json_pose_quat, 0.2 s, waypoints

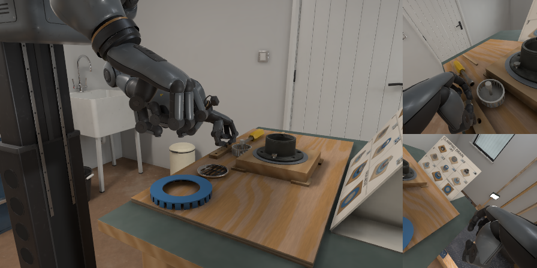R 482 -203 204, 1 0 -100, 99 16 1, 9, tips 17 29 107, 25 64 109, 6 44 75, -13 40 67. L 391 302 29, 26 -8 -96, -29 -96 0, 1, tips 17 -33 107, 25 -57 109, 6 -44 67, -13 -40 60. Base. Camera 690 -535 319, -41 87 -27, 91 42 0
{"right": {"position": [0.482, -0.203, 0.204], "rotation": [0.002, 0.647, 0.763, 0.001], "gripper": 0.009, "thumb": [0.017, 0.029, 0.107], "index": [0.025, 0.064, 0.109], "middle": [0.006, 0.044, 0.075], "ring": [-0.013, 0.040, 0.067]}, "left": {"position": [0.391, 0.302, 0.029], "rotation": [0.022, 0.980, -0.144, 0.135], "gripper": 0.001, "thumb": [0.017, -0.033, 0.107], "index": [0.025, -0.057, 0.109], "middle": [0.006, -0.044, 0.067], "ring": [-0.013, -0.040, 0.060]}, "base": [0.000, 0.000, 0.000]}

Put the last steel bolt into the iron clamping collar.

{"right": {"rotation": [0.002, 0.648, 0.761, 0.002], "gripper": 0.010, "index": [0.026, 0.065, 0.109]}, "left": {"position": [0.403, 0.300, 0.094], "rotation": [0.020, 0.972, -0.199, 0.126], "gripper": 0.000, "thumb": [0.018, -0.036, 0.106], "index": [0.024, -0.054, 0.107], "middle": [0.006, -0.044, 0.066], "ring": [-0.013, -0.042, 0.060]}, "base": [0.000, 0.000, 0.001]}
